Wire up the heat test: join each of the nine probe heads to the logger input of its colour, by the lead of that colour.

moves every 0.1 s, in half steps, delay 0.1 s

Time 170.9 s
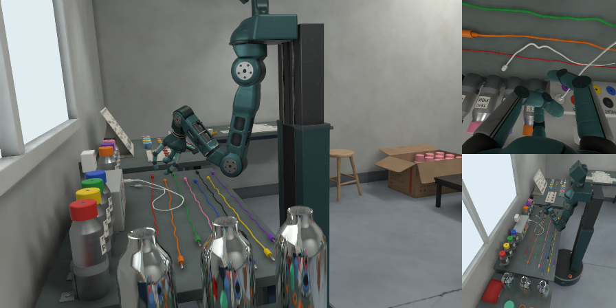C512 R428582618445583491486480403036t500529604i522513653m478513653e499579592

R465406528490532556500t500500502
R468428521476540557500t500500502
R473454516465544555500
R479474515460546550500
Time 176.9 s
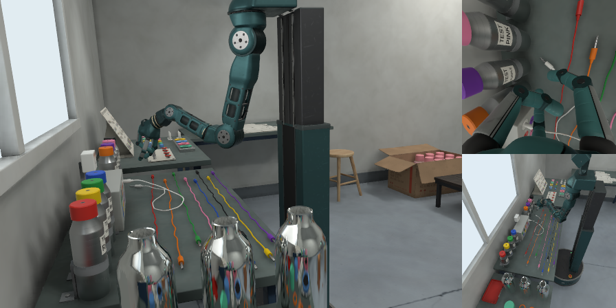C512 R404579638455589511584546471037t500529607i522513653m478513653e500554596

R513576501485510505500
R504578501487508505500
R496570499492504502500
R494550499498502500500
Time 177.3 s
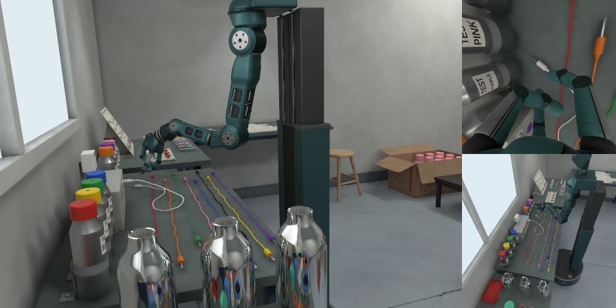C512 R405595638453588505581545463037t500529607i522513653m478513653e503555595

R494532499500502500500
R496516499
hold
R500500498
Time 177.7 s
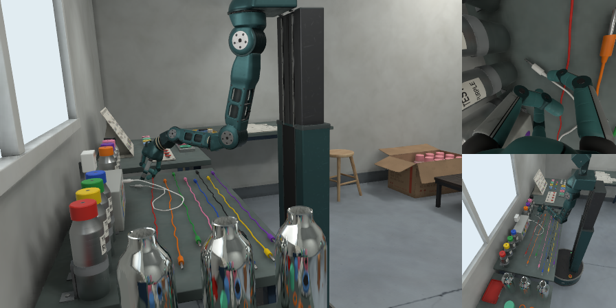C512 R404599638453588506581545462037t500529607i522513653m478513653e502555595

hold
hold
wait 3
Ri494496500m507496500
hold
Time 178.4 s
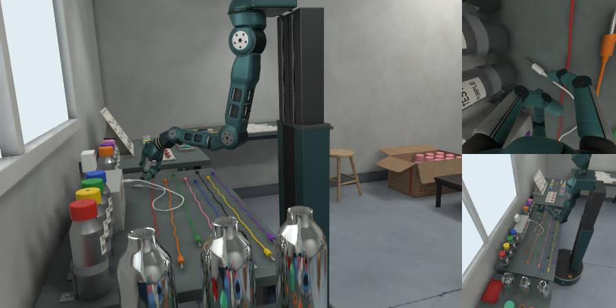C512 R404599638453588506581545462035t500529607i521512653m479512653e502555595

hold
hold
hold
hold
hold
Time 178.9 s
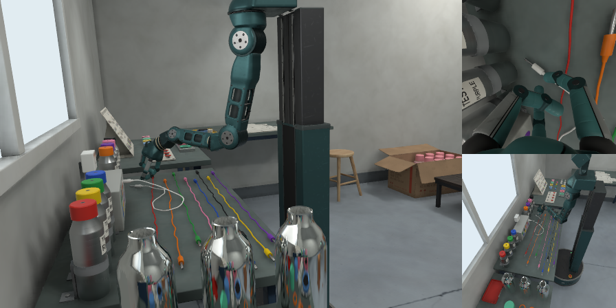C512 R404599638453588506581545462027t500529607i516509652m485509653e502555595

hold
hold
R490512502500502500500
R479524505500504500500
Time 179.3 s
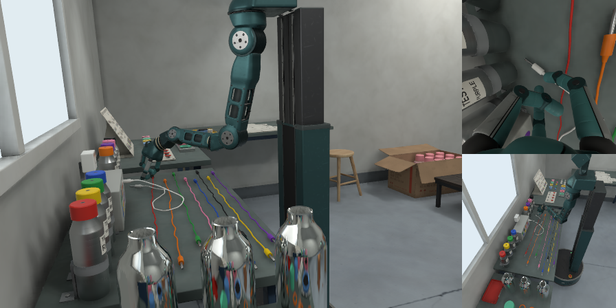C512 R403600638453588506581545462027t500529607i516509652m485509653e502554595

R475528506500504500500
R479524505
R484522503
R490518502
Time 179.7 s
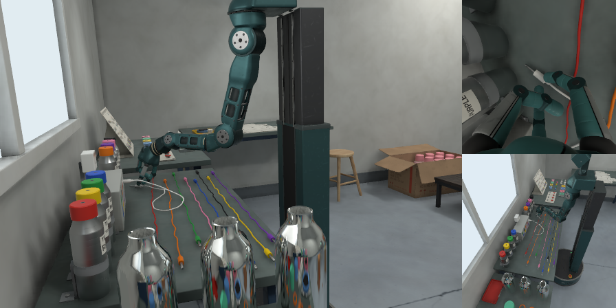C512 R399606639454588507580545460027t500529607i516509652m485509653e497553597

R496514501
R498510498
R498508498
hold
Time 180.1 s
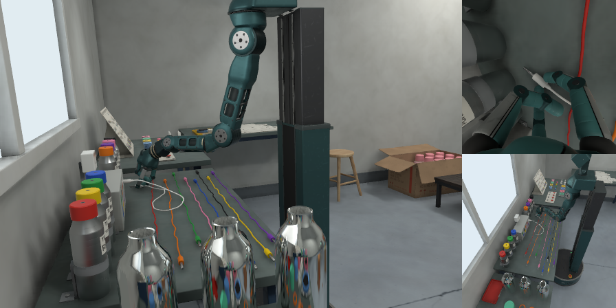C512 R398608639453588507580545460026t500529607i515509652m485509653e496553598

hold
Ri501501501
Ri502501502
Ri503502502
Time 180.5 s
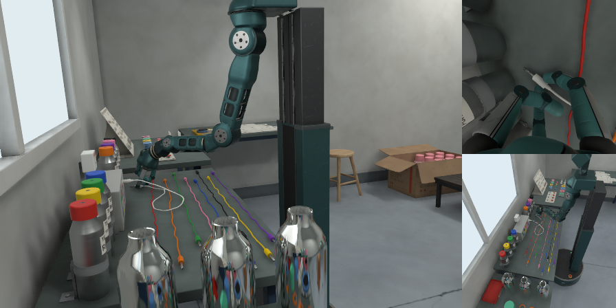C512 R398608639453588507580545460026t500529607i515508652m485509653e496553598

Ri502501501m510494498
Ri497498501m521488487
R500504500i481489489m521488487
Rm520488486
Rm519489485
